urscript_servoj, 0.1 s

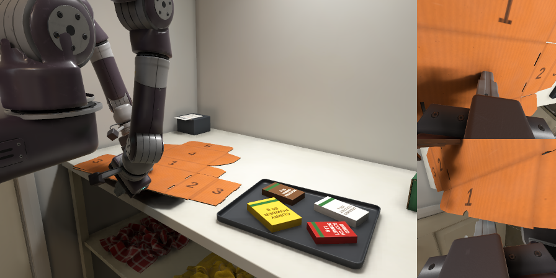R joints -1 26 83 83 122 52 -120, 298 -35 22, 26 68 -69, 0 -72 -70, 0. L joints -10 52 35 74 63 28 -49, 459 23 16, 0 -43 -90, -1 -90 43, 0. Torso joints 739. Base. Camera -203 -615 362, 82 51 -27, 52 -85 -1
servoj([-0.0179, 0.4603, 1.4573, 1.4506, 2.1268, 0.9104, -2.0953]) # right
rq_move(255) # right
servoj([-0.1749, 0.9089, 0.6126, 1.2941, 1.0981, 0.4926, -0.8584]) # left
rq_move(255) # left
set_torso([0.739])
set_base([0.000, 0.000, 0.0000])

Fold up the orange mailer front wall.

servoj([-0.0154, 0.4025, 1.3706, 1.4971, 2.0600, 0.8670, -1.9906]) # right
servoj([-0.1792, 0.9316, 0.6081, 1.2836, 1.0895, 0.4919, -0.8501]) # left
set_base([0.000, 0.000, 0.0001])
